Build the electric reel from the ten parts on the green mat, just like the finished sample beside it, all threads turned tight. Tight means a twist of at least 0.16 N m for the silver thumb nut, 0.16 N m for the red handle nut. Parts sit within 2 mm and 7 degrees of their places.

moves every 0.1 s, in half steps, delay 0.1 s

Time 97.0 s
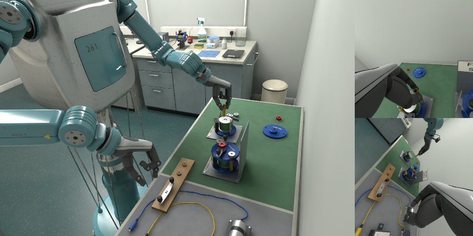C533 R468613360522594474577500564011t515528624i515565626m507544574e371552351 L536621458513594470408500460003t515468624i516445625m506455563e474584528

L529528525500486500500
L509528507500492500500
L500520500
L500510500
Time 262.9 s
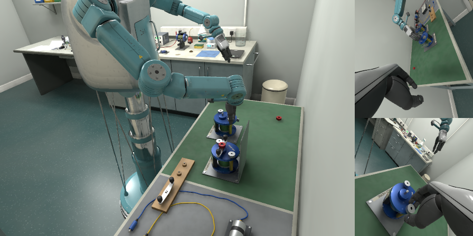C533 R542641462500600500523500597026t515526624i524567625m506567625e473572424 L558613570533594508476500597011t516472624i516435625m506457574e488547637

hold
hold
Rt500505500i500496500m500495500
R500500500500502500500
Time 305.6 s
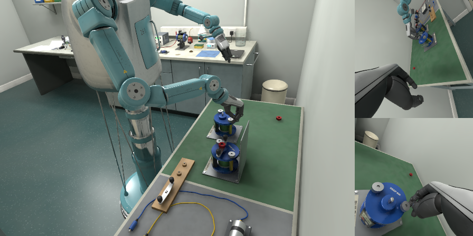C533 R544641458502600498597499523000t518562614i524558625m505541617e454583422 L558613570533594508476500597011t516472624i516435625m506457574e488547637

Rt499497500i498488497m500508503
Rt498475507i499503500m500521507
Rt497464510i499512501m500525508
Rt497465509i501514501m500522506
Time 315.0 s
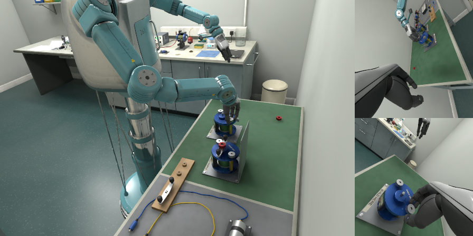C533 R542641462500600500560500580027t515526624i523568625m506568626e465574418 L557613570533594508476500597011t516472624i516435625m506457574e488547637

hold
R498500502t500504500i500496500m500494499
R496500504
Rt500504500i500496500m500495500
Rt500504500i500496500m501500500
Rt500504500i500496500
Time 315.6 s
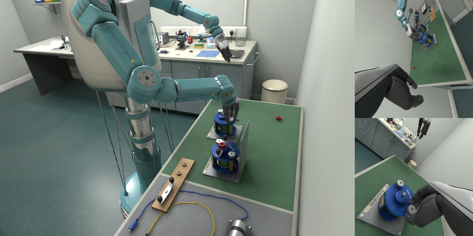C533 R542641463501600500560500580020t515529624i523564625m506563625e465574418 L557613570533594508476500597011t516472624i516435625m506457574e488547637

Rt500499500i500496500m500501500
R498500500500508500500t501514496i499494498m499492497
R498500498500516500500t503526490i498489496m499485494
R500500496500528500500t503529488i498488495m499485493
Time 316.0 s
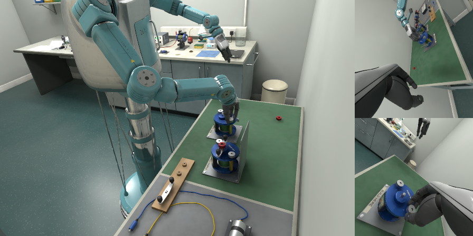C533 R542641463500600500562500579017t515531624i524562625m506564625e464574417 L557613570533594508476500597011t516472624i516435625m506457574e488547637

R500500496500534500500i498488495
R500500496500524500500t505530486i497486494m499483492
Rt507533484i497484494m499481491
Rt508536481i497483492m499478489
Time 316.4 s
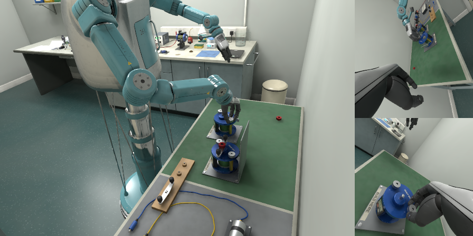C533 R541641463500600500576500566014t513533623i524561625m506564625e461576417 L557613570533594508476500597011t516472624i516435625m506457574e488547637

Ri497483493
R502498496500502498500t507535482i496482493m503481491
R504498500500514500500i496479491m505485492
R504498500500526500500
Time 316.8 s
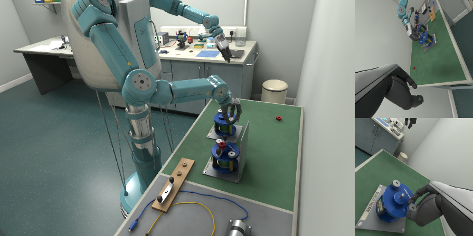C533 R541641462500600500576500565010t515536623i524563625m500558623e461576416 L557613570533594508476500597011t516472624i516435625m506457574e488547637

R502498500500520500500
hold
hold
R502498502498516500500
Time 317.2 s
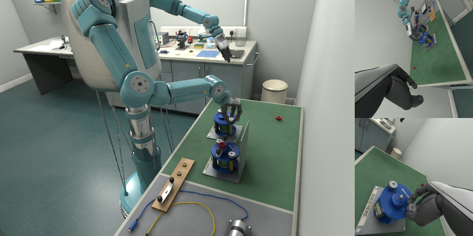C533 R541641462500600500584500555010t514535623i527561625m502559624e459577417 L557613570533594508476500597011t516472624i516435625m506457574e488547637

R502498502498530500500
R502498500500524500500
Ri493480491
hold
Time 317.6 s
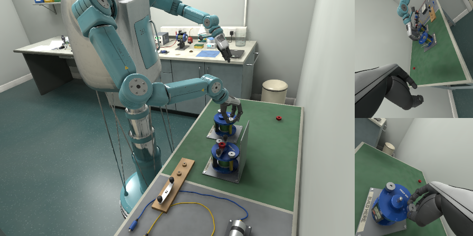C533 R541641462500600500590500543010t512535623i527561624m502560624e457580418 L557613570533594508476500597011t516472624i516435625m506457574e488547637

hold
R502500498500516500500
R502500498500530500500
R502498498498524500500
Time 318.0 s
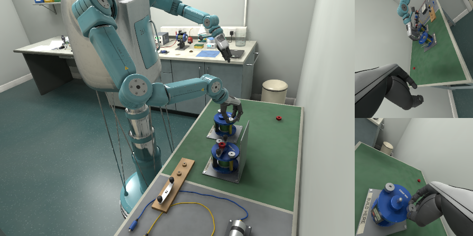C533 R541641463500600500592500539011t512535623i523563625m502559624e457580419 L557613570533594508476500597011t516472624i516435625m506457574e488547637

hold
hold
hold
R502500498500516500500
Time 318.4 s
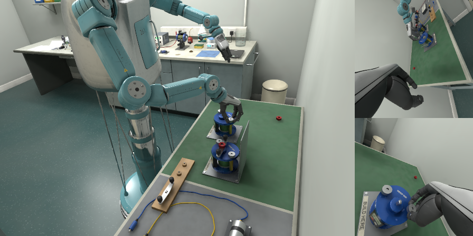C533 R541641463500600500596500530011t512535623i523563625m502559624e455582421 L557613570533594508476500597011t516472624i516435625m506457574e488547637

R502500498500530500500
R502498498500524500500t511535482i497477490
hold
hold
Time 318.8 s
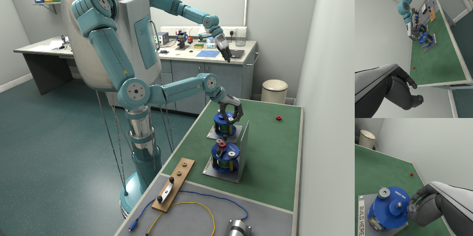C533 R541641463500600500599500517012t511535623i523563625m502560624e454585424 L557613570533594508476500597011t516472624i516435625m506457574e488547637

R500500498
Rt508528488i498482493m503487494
Rt503510497i500494498m501496498
Rt500499500i500501500m499500500
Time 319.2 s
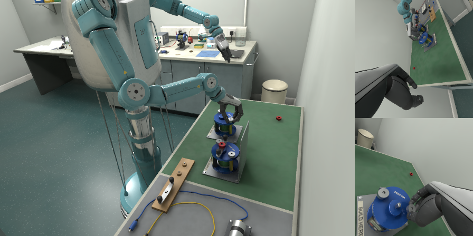C533 R542641462500600500599500516013t512533623i522563625m504559624e454585424 L557613570533594508476500597011t516472624i516435625m506457574e488547637

Ri500501500m499501500
Rt500499500i499502500m499502500
Rt500499500i499502500m499502500
Rt501495500i500504500m500505500
Rt502494500i501505500m502505500
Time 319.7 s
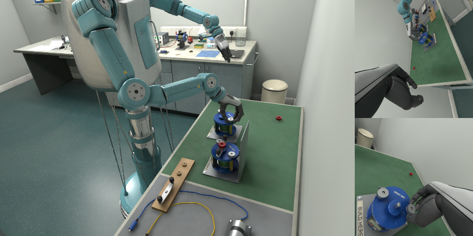C533 R542641462500600500599500516018t512531624i522566625m502561624e454585424 L557613570533594508476500597011t516472624i516435625m506457574e488547637

Rt503496500i501503500m503504500
Ri501500500m503503501
Rt501500501i501497500
Rt501500501m502501501
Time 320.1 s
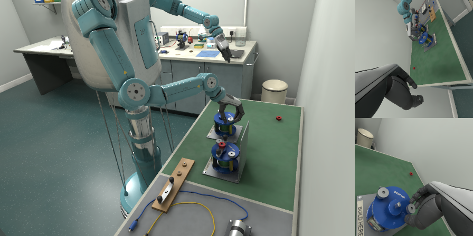C533 R541641462500600500599500516027t514526624i523570625m505567625e454585424 L557613570533594508476500597011t516472624i516435625m506457574e488547637

hold
hold
hold
R500500500500484500500
R502500500500466500500
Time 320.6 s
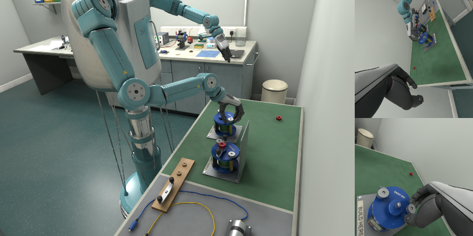C533 R541641462500600500599500516027t515526625i524568625m507568625e454585424 L557613570533594508476500597011t516472624i516435625m506457574e488547637

R502500498500444500500
R500500498500428500500
R500500498500422500500
R502500498500426500500
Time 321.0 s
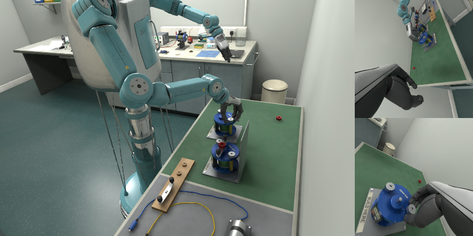C533 R542641462500600499586500551027t515526625i524567625m507568625e459578417 L557613570533594508476500597011t516472624i516435625m506457574e488547637

R502498500502448500500
R502498502502474500500
hold
R500500500500498500500
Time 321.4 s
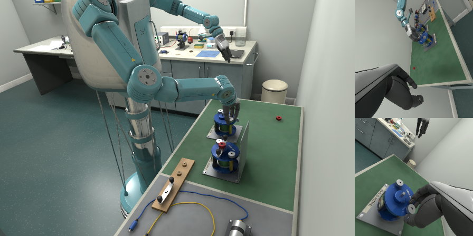C533 R542641462500600500561500579027t515526625i524567625m507568625e466573417 L557613570533594508476500597011t516472624i516435625m506457574e488547637

R500500500
hold
Rt500504500i500498500m500497500
R498500502t500506500i500496500m500495500
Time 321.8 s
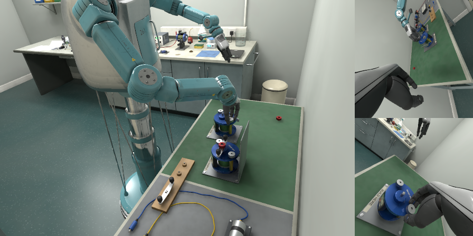C533 R542641462500600500560500580026t515526625i524567625m507568625e466573417 L557613570533594508476500597011t516472624i516435625m506457574e488547637

R496500504i500496500m500494500
Rt500505500i500496500m500494500
Rt500500499i500496500m500500499
Ri500495500m500500499
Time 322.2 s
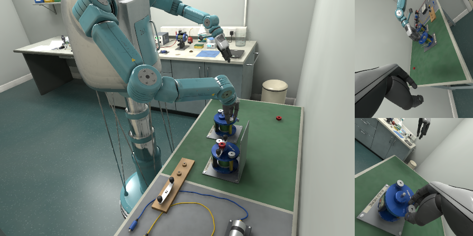C533 R542641463500600500560500580018t515530625i524563625m507563626e465573417 L557613570533594508476500597011t516472624i516435625m506457574e488547637

Rt501510497i499497499m500494498
R498502498500508500500t503525492i498491497m499486495
R498500498500516500500t504532488i498488495m499483493
R498500498500528500500i498487495
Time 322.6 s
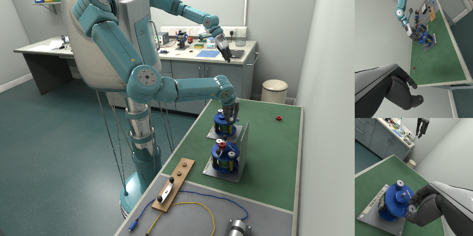C533 R541641463500600500563500578015t515532624i524561625m506563626e465573417 L557613570533594508476500597011t516472624i516435625m506457574e488547637

R500500498500534500500t504533485i497485494m499481491
R500500498500522500500t505536482i497484493m498478489
Rt507539480i497482493m498476488
R502500496500502498500i497483492
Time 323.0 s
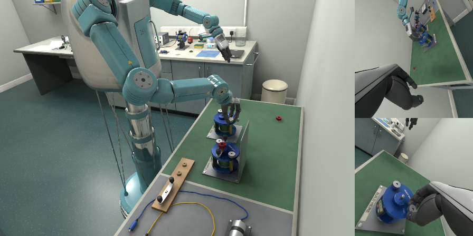C533 R541641463500600500575500566011t513534624i525560625m501561625e462575416 L557613570533594508476500597011t516472624i516435625m506457574e488547637

Ri495482492m504480489
Rt506535482i495483492m501481490
R500500502500504502500t504529487i496485494m501484492
R500500500500522502500t505531486i496484494m502483492
